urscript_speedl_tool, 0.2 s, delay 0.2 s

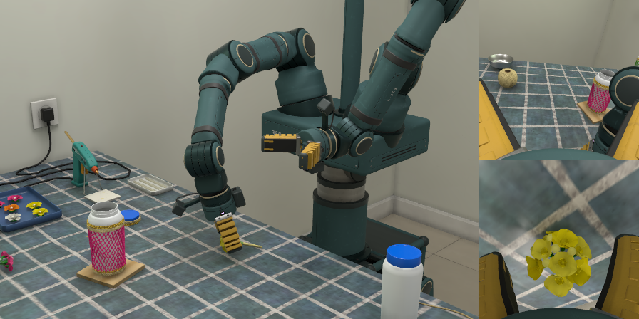R -27 638 1308, 26 96 6, -22 0 97, 74. L 79 419 1243, -83 0 -55, -55 0 83, 87. Camera 671, 0 33 94, 100 1 0

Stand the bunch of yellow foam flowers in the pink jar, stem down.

speedl(in_tool([0.000, 0.000, 0.000, 0.00, 0.00, 0.00]), a=5) # right
rq_move(41) # right
speedl(in_tool([0.000, 0.000, 0.000, 0.00, 0.00, 0.00]), a=5) # left
rq_move(1) # left
